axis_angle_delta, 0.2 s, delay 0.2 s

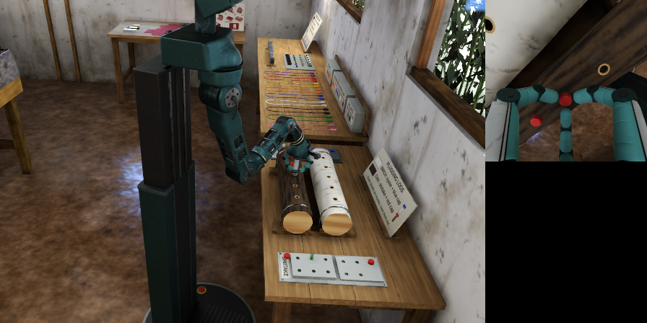R 281 363 147, 0 0 -100, -80 -61 0, 27, tips 0 -22 136, 19 11 136, -19 11 136. Base. Camera 533 -1090 1063, -27 81 -51, 94 35 5

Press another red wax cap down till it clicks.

position: 1.2 -0.6 -1.5; gripper: 2.9; thumb: 0.0 0.0 0.0; index: 0.1 0.1 0.1; middle: 0.1 0.0 0.0
